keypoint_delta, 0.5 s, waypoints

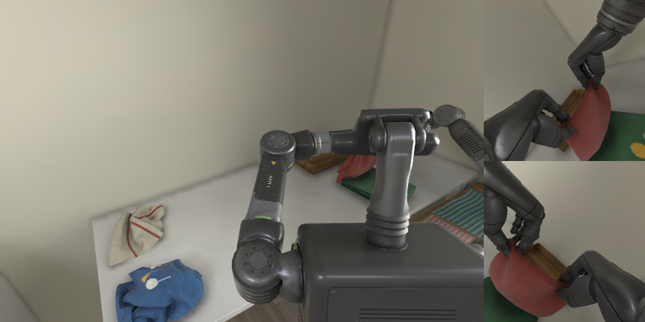R 506 488 935, -27 91 32, -60 -42 68, 2, tips 14 35 125, 22 51 126, 3 53 126, -13 49 123, -28 49 109. L 412 487 868, 5 91 42, -9 42 -90, 2, tips 16 -34 125, 22 -51 126, 9 -52 127, -13 -48 122, -28 -49 109. Base. Camera 675, -2 51 86, 100 5 0

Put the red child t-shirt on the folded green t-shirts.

R553588428497498503502501497t506541479i497476488m502489494r501498499l500500500 L552588428501499505500502497t504460480i496522489m496514493r500500500l500500500 B500500500
